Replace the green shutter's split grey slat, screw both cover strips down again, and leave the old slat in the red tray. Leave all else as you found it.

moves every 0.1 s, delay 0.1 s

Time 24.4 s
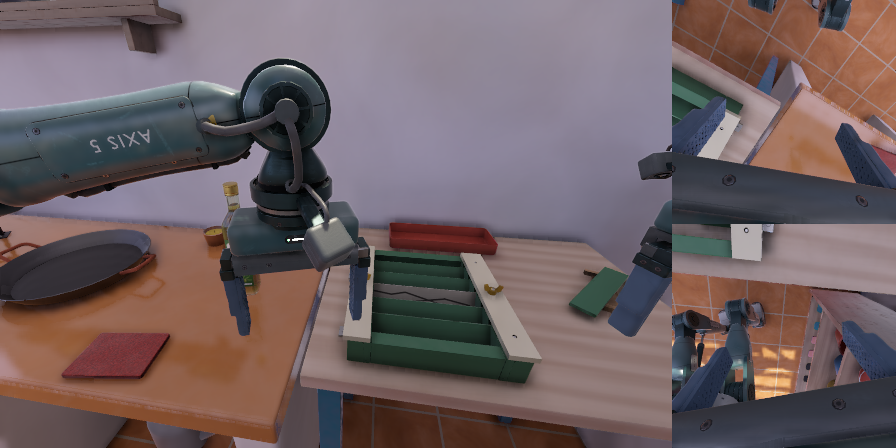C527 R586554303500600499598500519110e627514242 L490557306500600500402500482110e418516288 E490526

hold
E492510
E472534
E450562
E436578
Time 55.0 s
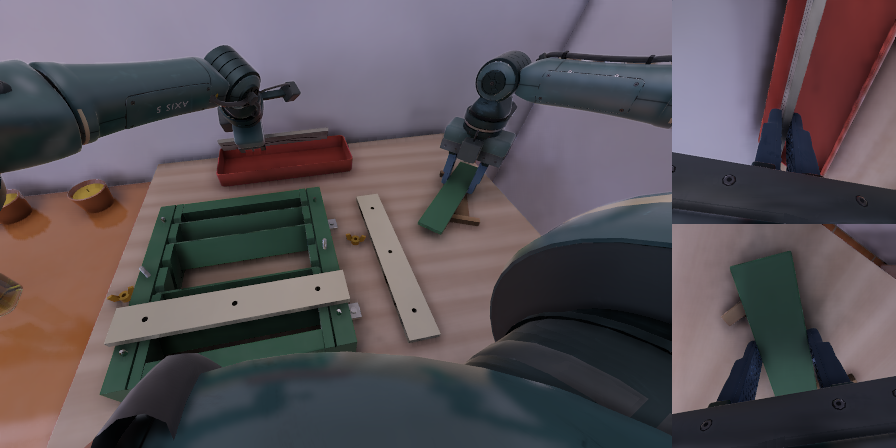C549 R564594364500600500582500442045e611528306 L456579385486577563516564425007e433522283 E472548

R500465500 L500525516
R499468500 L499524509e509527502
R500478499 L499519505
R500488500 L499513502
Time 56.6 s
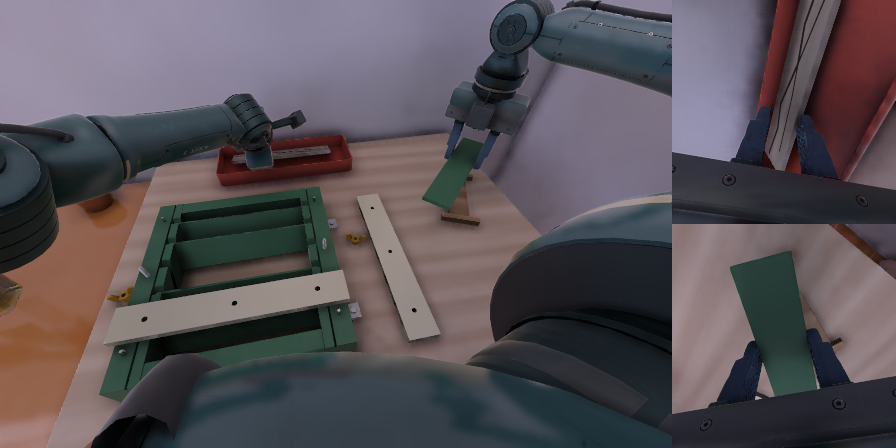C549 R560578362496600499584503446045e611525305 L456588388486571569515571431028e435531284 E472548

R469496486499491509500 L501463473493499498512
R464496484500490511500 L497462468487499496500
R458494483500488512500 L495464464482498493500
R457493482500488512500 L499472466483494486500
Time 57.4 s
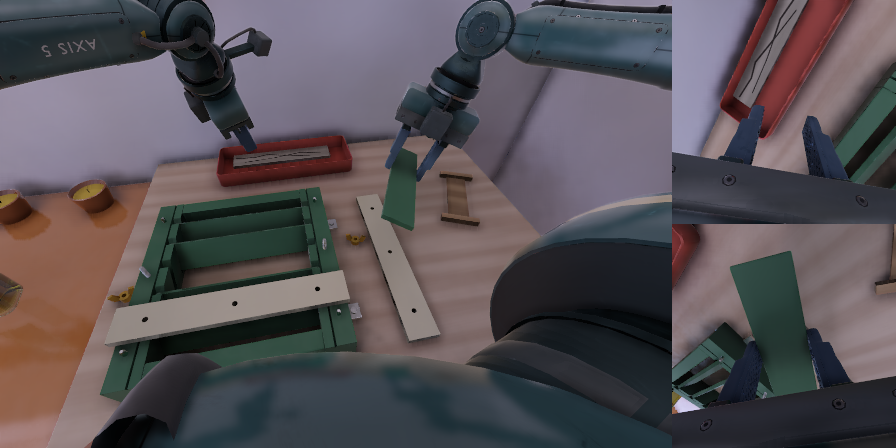C549 R524573347464593493591533477045e606520310 L458565362508590542556531423040e415513274 E472548

R459493483502490513500 L508492478489479474500
R458493483503490513500e491494508 L508491478487479475500
R458493482504489513500e488495510 L509490477486479475500
R458493482504489513500e487494511 L509490477485479476500
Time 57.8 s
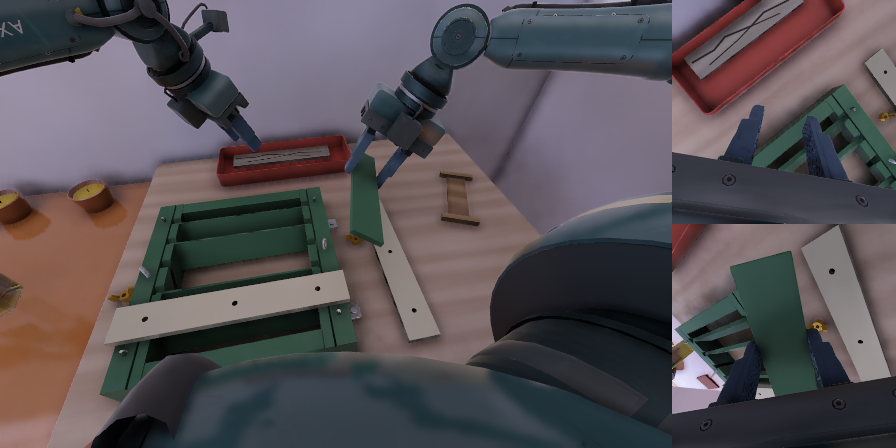C549 R508570340450586490587549491045e603517312 L462561353529590533580496440040e408514271 E472548

R459493483504490512500e485493512 L508490478483479477500
R462493484504492512500 L508490478481480477500
R466494485504493511500 L508490477480480478500
R472495488504494509500 L508490477479481479500
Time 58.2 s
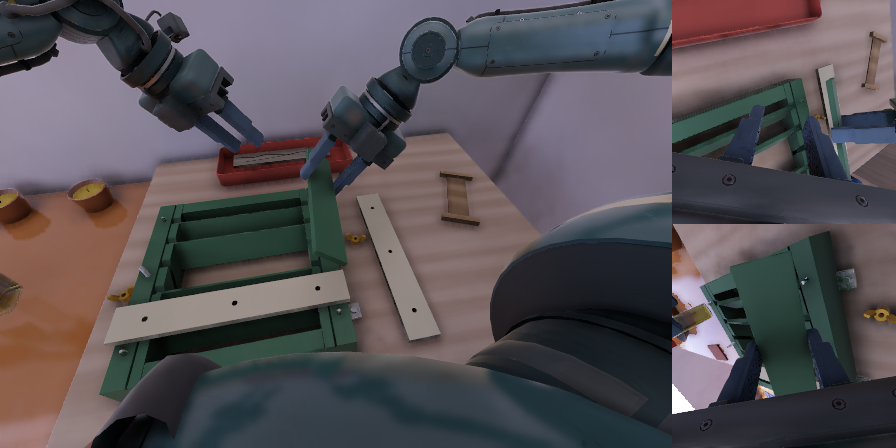C549 R491567332437577487577564506045e597514317 L465557343551583523585455474040e401516266 E472548

R478495491503495507500 L507490479479483480500e486504489
R484497494502496505500 L506491483482487484500e490503492
R490498496502498504500 L504493488486491489500
R496499498 L502497493492495494500
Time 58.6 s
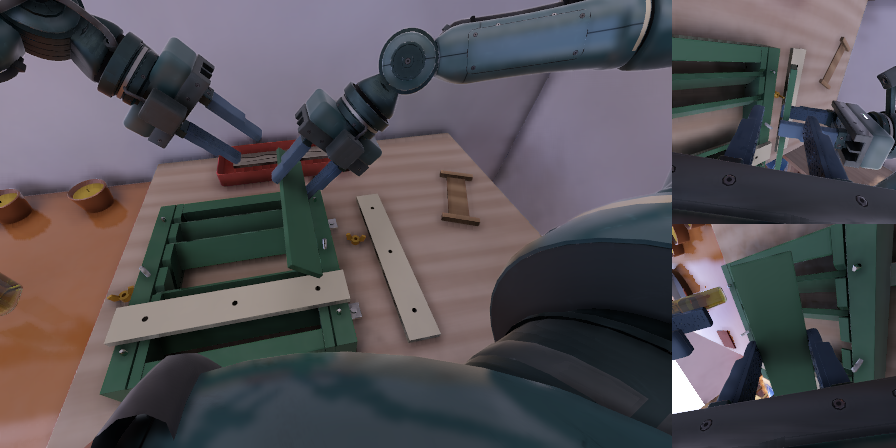C549 R482566329431571486570570514045e592512320 L468553335567572515572431509040e395518262 E472548

hold
R500500500
hold
L501501499
L503502492
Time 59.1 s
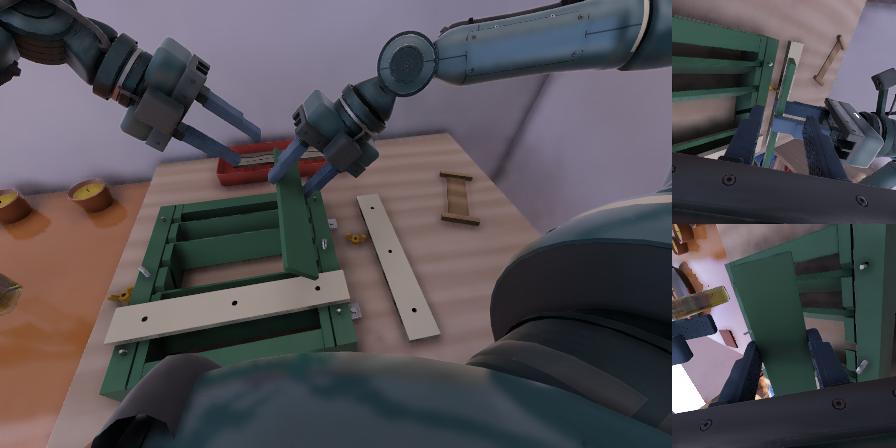C549 R481566328430571487569571514045e592512321 L469552334570571514569429514040e393519261 E472548

L506503483
L510505473
L514508468
L517512474
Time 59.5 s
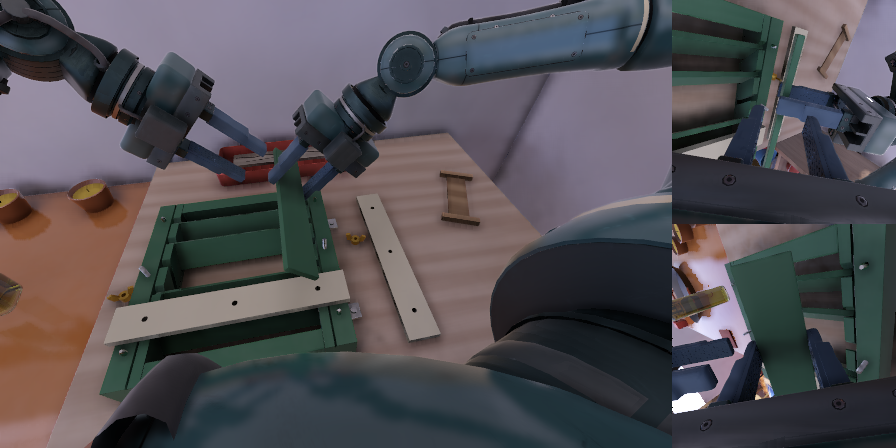C549 R481566328430571486569571514045e592512321 L473555323569571514569429514040e389518256 E472548

L519516485500501500496
L520519493
L518518497500500500500
L512512500
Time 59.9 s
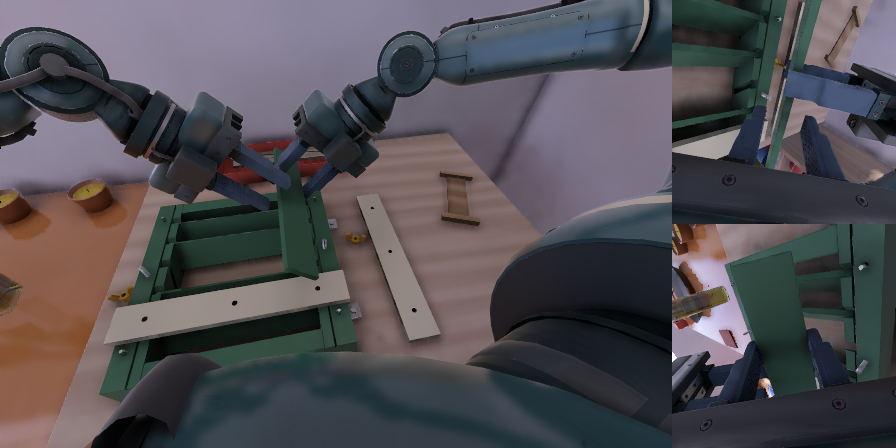C549 R481566328430571487569571514045e592512321 L481561319569571514569429514036e390519257 E472548

L507506501500500500464
hold
hold
L500500500
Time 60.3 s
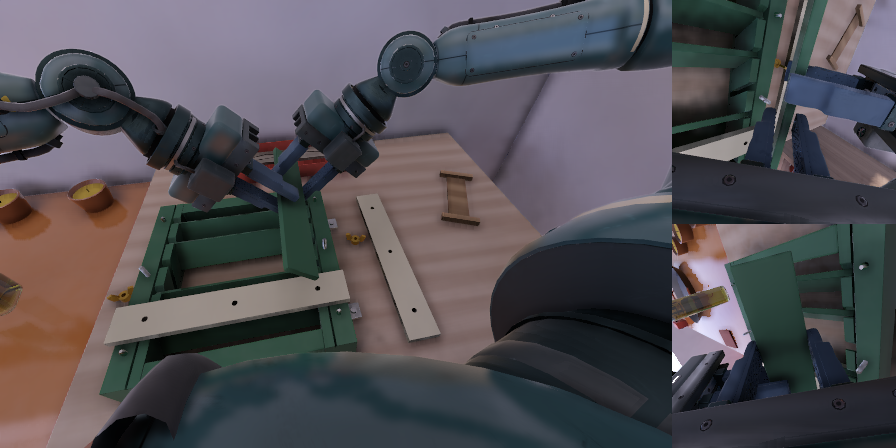C549 R481566328430571487569571514045e592512321 L483564319569571514569429514009e391520259 E472548

hold
hold
R500500500500500500521
hold
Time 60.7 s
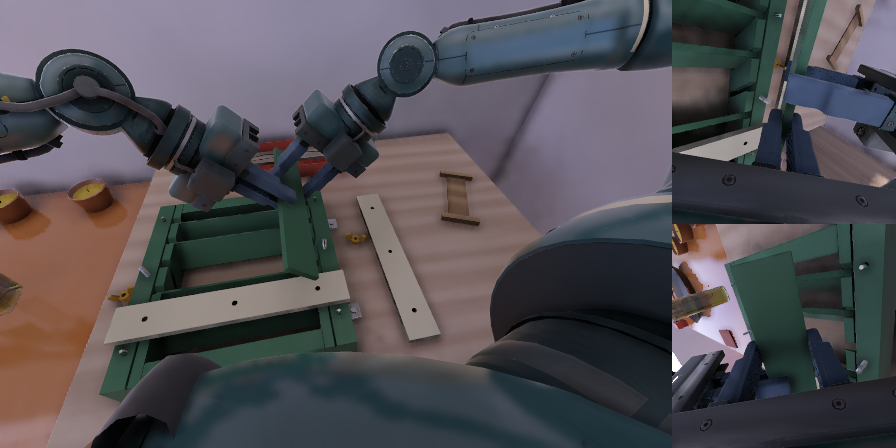C549 R481566328431571487569571514045e592512321 L483564319569571514569429514007e391520259 E472548

hold
hold
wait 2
R501499500
R506494501
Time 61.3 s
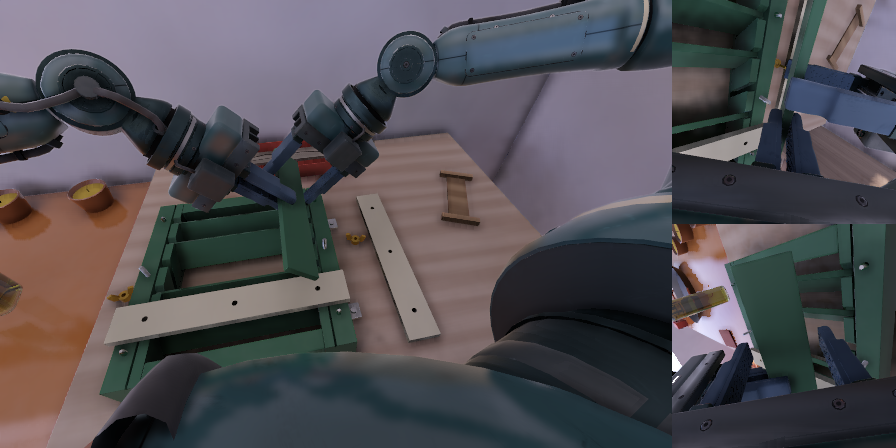C549 R481566328430571487569571514066e592512321 L483564319569571514569429514007e391520259 E472548

R512489502 L499500500501501501500
R519486502500500498500 L497502500502506504500
R525488502501500494503 L493504501504512507500
R530502499502500488500 L489507502505521511500
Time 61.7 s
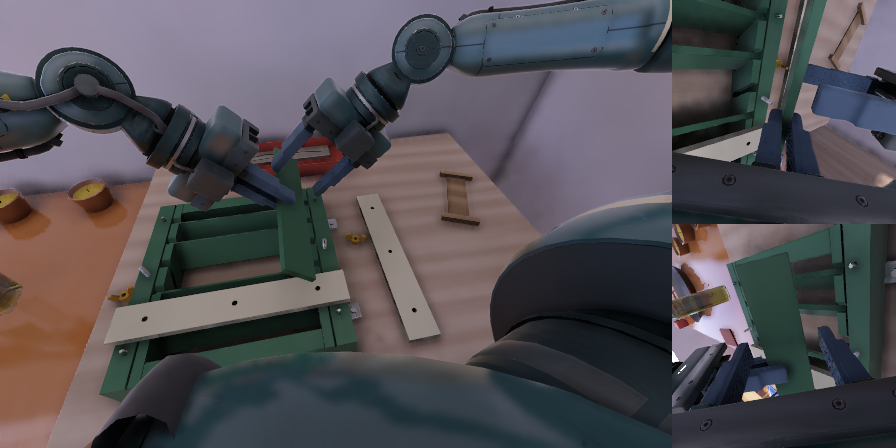C549 R486562329431571487570570514066e596514317 L483564319568572512572431510007e392520260 E472548

R532517494503500483500 L486509502506527514500
R532525492504500479500 L484509503506531514500
R533526492504500478500 L483509503504532512500
R534526492504500478500e497494500 L483509502502533510500
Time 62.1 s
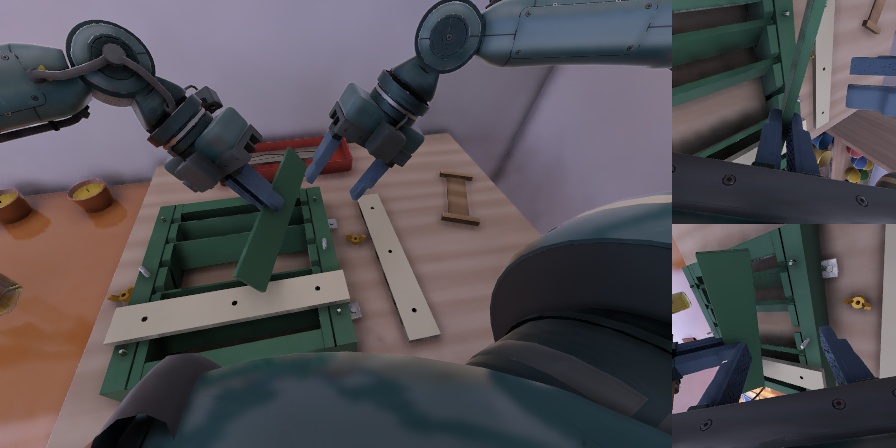C549 R500567327450586490584551517069e600512314 L477568320555583495580446476007e398521266 E472548

R534526492505500478500e495495502 L484509502501533508500
R534526492504500478500 L484508502500533506500
R532523492504500479500 L483507502498534505500
R526519494503500483500 L483507503496534503500
